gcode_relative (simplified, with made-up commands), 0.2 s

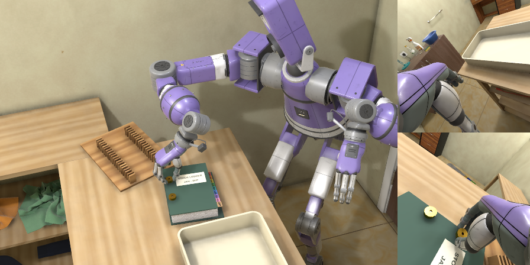R 543 -239 66, 1 1 -100, 74 -68 0, 16, tips 16 31 124, 24 61 126, 6 63 126, -11 43 56. L 421 299 205, 0 0 -100, -97 -25 0, 96, tips 15 12 123, 21 -106 124, 4 -106 125, -13 -107 122. Base. Camera 1642 659 1378, -64 -45 -62, -55 83 -4

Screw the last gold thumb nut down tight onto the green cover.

T1 G91 G1 X-0.2 Y-0.1 Z0.5 A-0.1 B0.1 C1.9 S1.2
T1 M100 (thumb) -0.6 -11.5 3.8
T1 M100 (index) 1.4 6.9 2.6
T1 M100 (middle) 0.3 7.7 3.3
